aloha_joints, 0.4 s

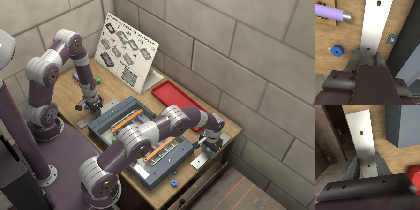R joints 9 63 18 54 0 45 -10, 578 -266 9, 1 0 -100, -2 100 0, 43. L joints 21 28 42 107 5 4 -25, 332 289 8, 0 -1 -100, 1 -100 1, 43. Torso joints 769. Base. Camera -128 -682 1241, 45 48 -75, 73 -68 -1
[0.360, 0.482, 0.732, 1.862, 0.092, 0.065, -0.438, 0.46, 0.150, 1.092, 0.317, 0.947, 0.003, 0.777, -0.168, 0.46, 0.769, 0.000, 0.000, 0.000]

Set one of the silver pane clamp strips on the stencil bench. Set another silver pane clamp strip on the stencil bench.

[0.358, 0.491, 0.729, 1.861, 0.081, 0.061, -0.426, 0.62, 0.150, 1.099, 0.316, 0.942, 0.002, 0.777, -0.169, 0.62, 0.769, 0.000, 0.000, 0.000]
